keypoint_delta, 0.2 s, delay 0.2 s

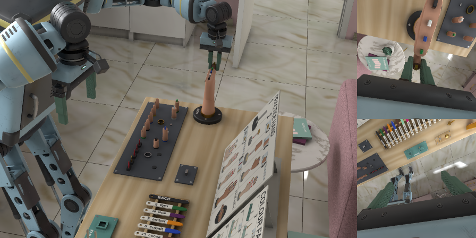R -212 671 1036, 0 100 0, -39 0 -92, 110. L 162 927 1723, -1 100 0, -98 -1 21, 17. Base. Camera 1100, 2 56 83, 100 -3 0

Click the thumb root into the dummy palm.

R500500500 L499508500517499497485499504 B500500500
